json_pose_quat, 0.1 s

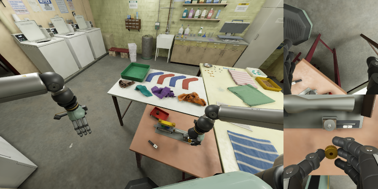R 344 -394 962, 0 1 -100, -41 -91 0, 19, tips 0 -18 145, 23 12 146, 0 18 147, -23 13 146. L 497 283 1133, 1 0 -100, 97 26 1, 126, tips 0 76 145, 23 -74 147, 0 -74 147, -23 -74 147. Base. Camera 136 -14 1657, 72 -12 -69, -16 -99 0
{"right": {"position": [0.344, -0.394, 0.962], "rotation": [0.002, -0.978, 0.209, 0.002], "gripper": 0.019, "thumb": [0.000, -0.018, 0.145], "index": [0.023, 0.012, 0.146], "middle": [0.000, 0.018, 0.147], "ring": [-0.023, 0.013, 0.146]}, "left": {"position": [0.497, 0.283, 1.133], "rotation": [0.005, 0.610, 0.793, 0.001], "gripper": 0.126, "thumb": [0.000, 0.076, 0.145], "index": [0.023, -0.074, 0.147], "middle": [0.000, -0.074, 0.147], "ring": [-0.023, -0.074, 0.147]}, "base": [0.000, 0.000, 0.000]}

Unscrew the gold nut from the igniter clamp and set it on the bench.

{"right": {"position": [0.329, -0.386, 0.949], "rotation": [0.003, -0.928, 0.371, 0.002], "gripper": 0.004, "thumb": [0.000, -0.011, 0.143], "index": [0.023, 0.010, 0.145], "middle": [0.000, 0.011, 0.145], "ring": [-0.023, 0.011, 0.145]}}
